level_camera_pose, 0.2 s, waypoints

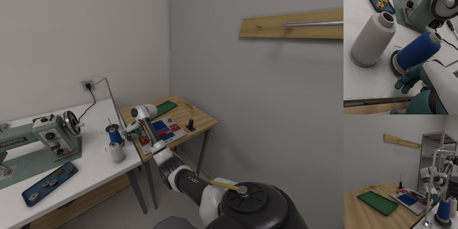R -226 531 491, 0 100 0, -100 0 -1, 35, tips 13 24 124, 24 74 126, 6 74 125, -10 40 66, -21 39 60. Base. Head -38 35. Camera 567, 0 58 82, 100 0 0
R443633373500600500400500499035t500500500i500500500m500500500r500500500l500500500 B500500500 E500500

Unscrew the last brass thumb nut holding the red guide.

R450633372500600500400500499039t504496500m500500501
